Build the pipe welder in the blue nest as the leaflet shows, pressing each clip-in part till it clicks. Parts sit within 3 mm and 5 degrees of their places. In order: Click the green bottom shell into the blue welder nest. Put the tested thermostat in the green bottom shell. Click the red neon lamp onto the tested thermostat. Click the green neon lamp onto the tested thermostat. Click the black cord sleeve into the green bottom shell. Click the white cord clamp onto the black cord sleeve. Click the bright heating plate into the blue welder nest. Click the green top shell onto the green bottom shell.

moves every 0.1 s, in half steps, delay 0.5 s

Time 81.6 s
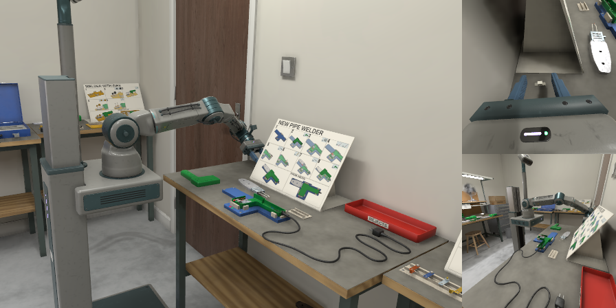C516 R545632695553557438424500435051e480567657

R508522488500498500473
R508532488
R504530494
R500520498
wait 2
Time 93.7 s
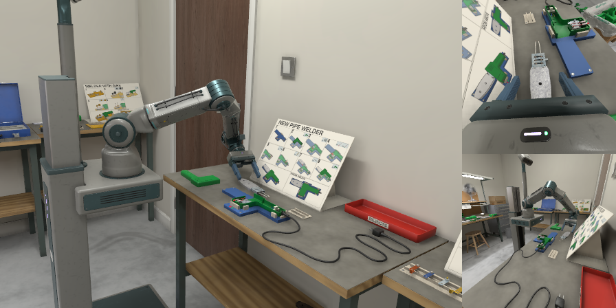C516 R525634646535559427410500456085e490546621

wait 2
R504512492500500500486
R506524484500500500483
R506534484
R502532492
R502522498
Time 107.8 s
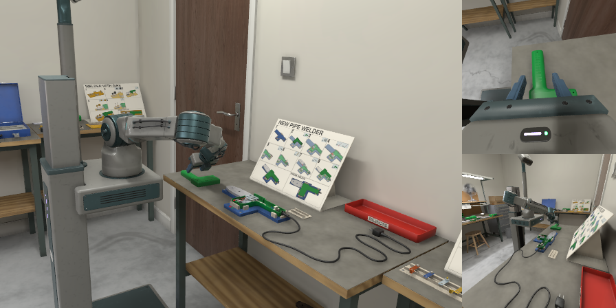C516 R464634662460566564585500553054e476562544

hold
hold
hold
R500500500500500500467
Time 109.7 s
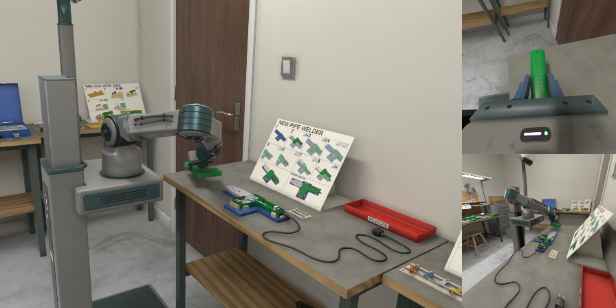C516 R466629663470566569592500540035e473554544

R548500475500542500500
R546500473500540500500
R546500473500540500500
R544498471498540500500e485428548
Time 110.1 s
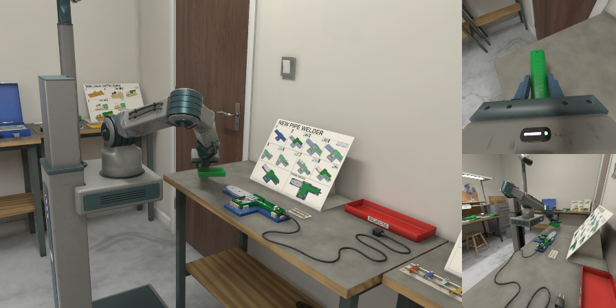C516 R476628658491565575599500512035e466543542

R544498471498540500500e489434554
R544500471498540498500e493446552
R544500469500542500500e495456548
R542500466500542500500e497462546
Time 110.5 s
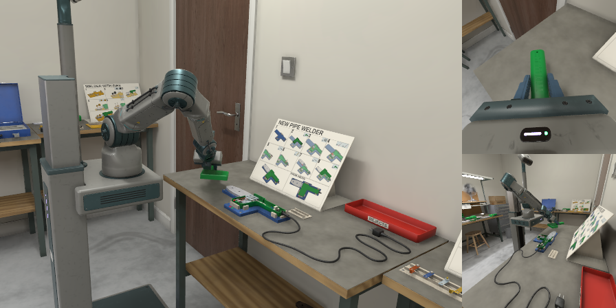C516 R486628653513565575598501482035e462530546

R542498466498540500500
R542500464498540500500
R540500464500540500500
R540500464500542500500
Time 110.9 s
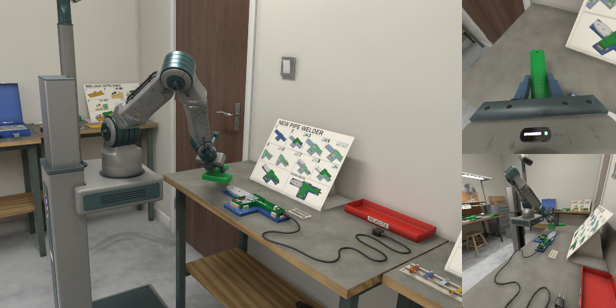C516 R495628646534565567589501455035e460519556

R540498464498542500500
R538498464498540500500
R536500462498540498500
R536500460498540498500
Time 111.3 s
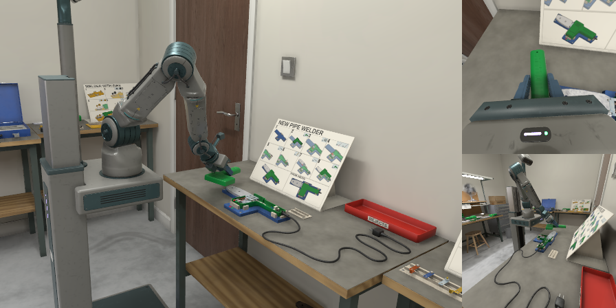C516 R503628639552565555572501431035e460514564

R536500460500542500500
R536500460500542500500
R534500458498540500500
R534498460498540500500
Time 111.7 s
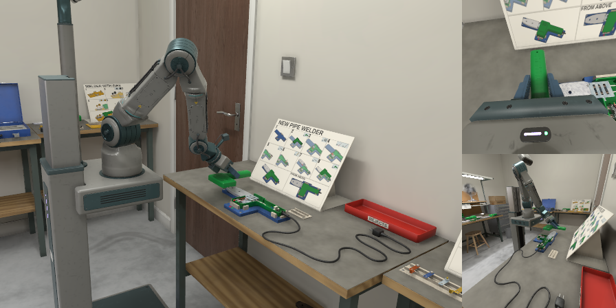C516 R510627632564566540552501415035e461511569

R532498458500540500500
R530498458500540500500
R530500458500540500500
R530498458498542500500
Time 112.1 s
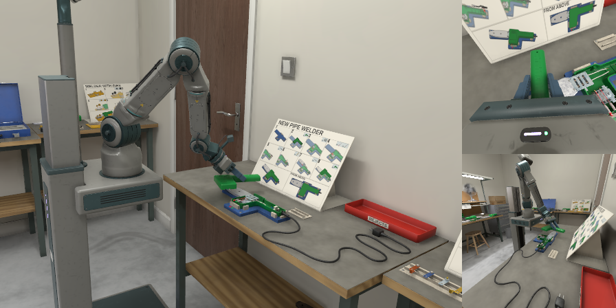C516 R518628624573565519525500403035e463510575

R529500456498542500500
R527498456498540500500
R527498456500540500500
R527498456500540500500
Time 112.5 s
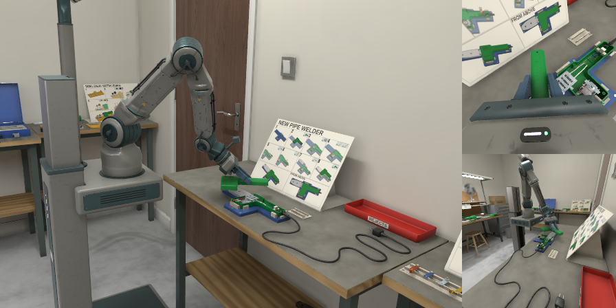C516 R525627614576565495493501400035e465510582

R527500456500542500500
R525500456500542500500
R523498456498540500500
R523498456498540500500
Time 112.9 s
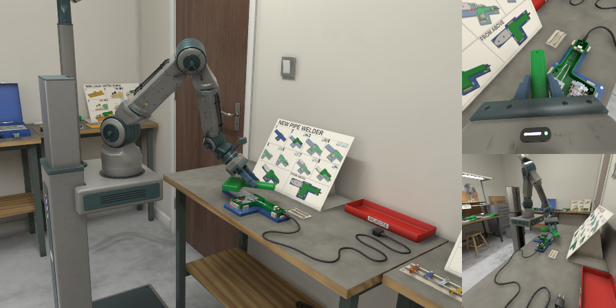C516 R531627605571565473464500407035e467511586

R522500458500540500500
R520502462500536500500
R510502476500522500500
hold
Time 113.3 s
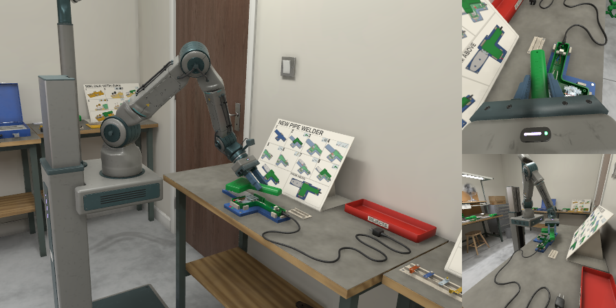C516 R536627596560566454438501421035e471514589

hold
hold
R504504494500506500500
R506510488500510500500
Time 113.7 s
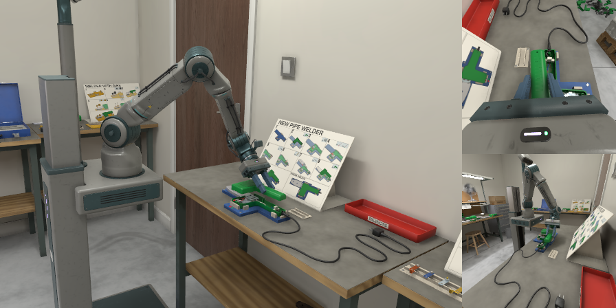C516 R540627588547566441421501438035e474517589

R504510490500508500500
hold
hold
hold
hold
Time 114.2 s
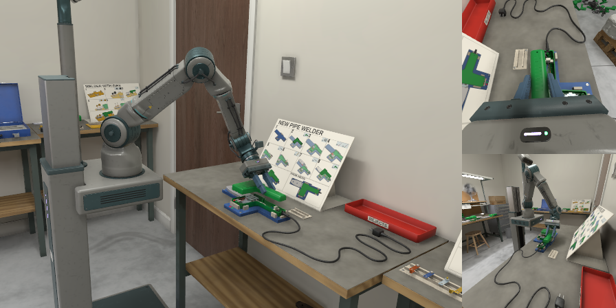C516 R540627588546566440420501440035e474518589

hold
hold
hold
hold
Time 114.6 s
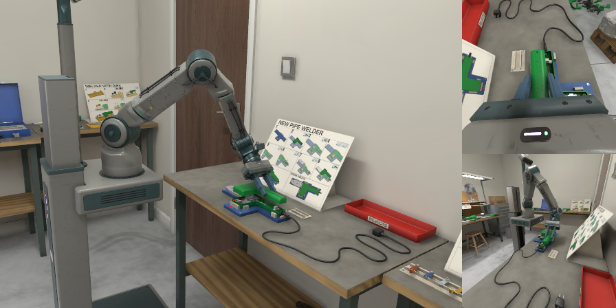C516 R540629586544566438418501443035e476519589

R498500486500502500500
R496502472
R494506464500502502500
R494508468
R496506478
R498504486
R498508494
R498512500
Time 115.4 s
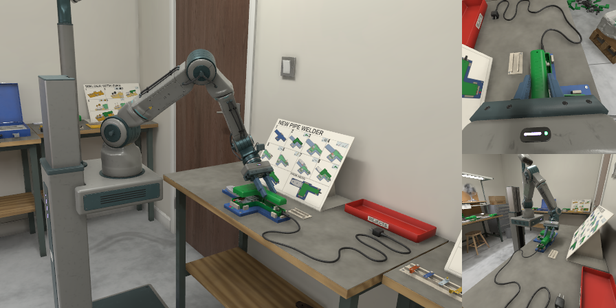C516 R540629583543566438418501443035e475519588

R500510502
R500506500
R500504498
R500504498
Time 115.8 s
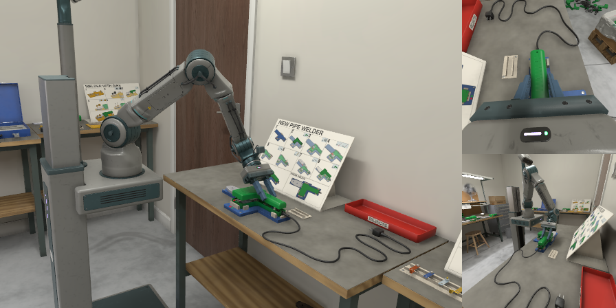C516 R539631578542566438417500444035e475519586

hold
R500502502
hold
hold
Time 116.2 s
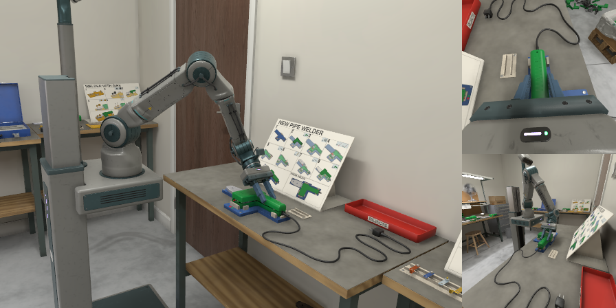C516 R539632578542566438417500444035e476520586

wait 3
R500504500
R500508500
R500512500
R500518500
R500522500
R500528500
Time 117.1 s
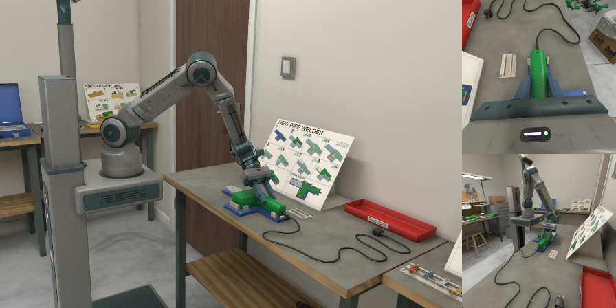C516 R539633578543566438417500443035e476521586

R500530500
hold
hold
hold
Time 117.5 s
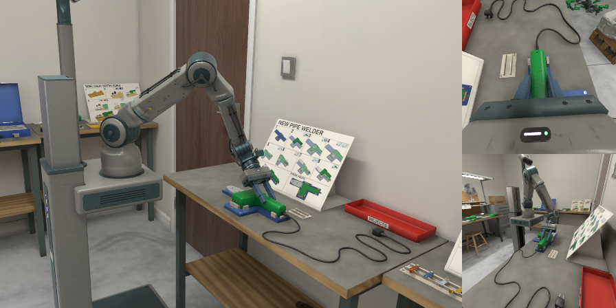C516 R539633578543565437417501444035e477522586

hold
R500522500
R500514500
R500506500
R500500500
hold
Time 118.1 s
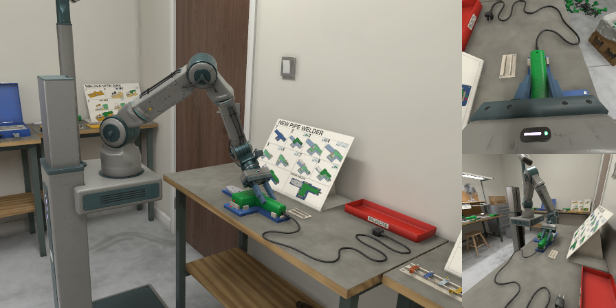C516 R539633578544564436417500444035e477522587

R500498500
hold
hold
hold
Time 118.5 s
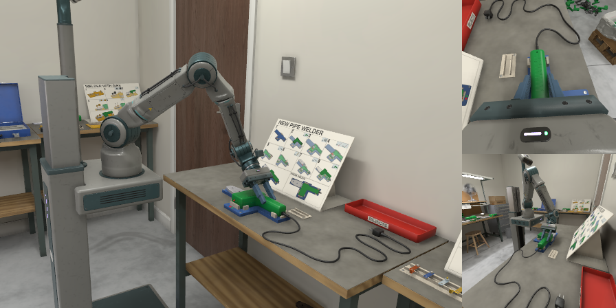C516 R539633578543565437417500444035e476521586

R500498502500500500515
hold
hold
hold
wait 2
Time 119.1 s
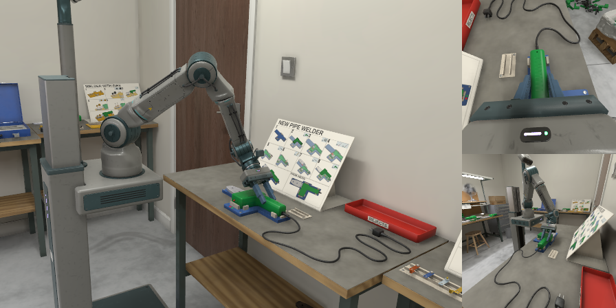C516 R539633578543566438417500444035e476521586

R500490500
R500474500500500500508
R494450506e470466498
R488432514500500500521
R480424528
R472426542500500500523
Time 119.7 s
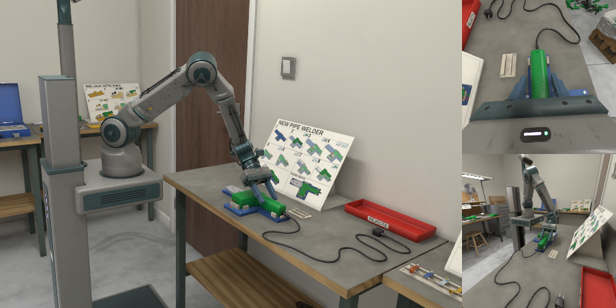C516 R539633578543566438417500444050e476520586

R465432550
R465440550500502500508
R474456538
R484472524
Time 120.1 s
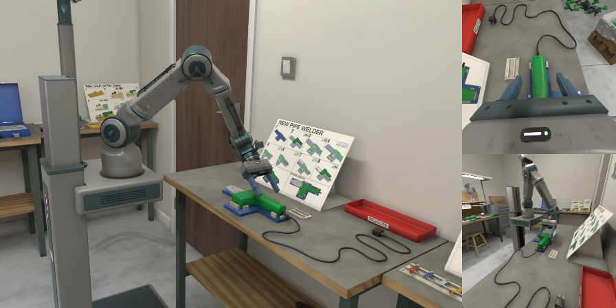C516 R538622580543566438417500444078e468511588

R492488510
hold
hold
hold
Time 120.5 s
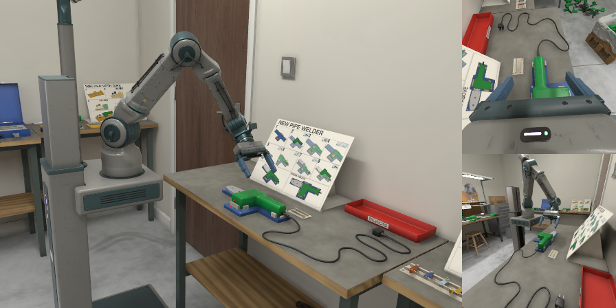C516 R531608591543566438417501444110e459503593

R500500500
hold
hold
hold
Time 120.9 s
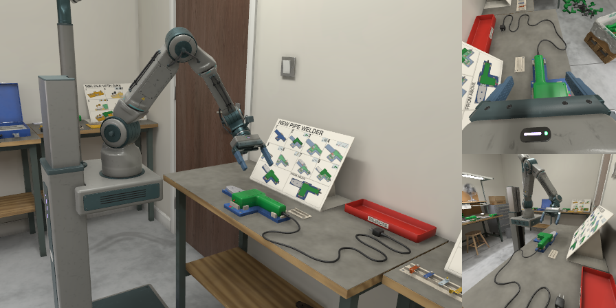C516 R529606593543566438417501444110e458502594

hold
hold
hold
hold
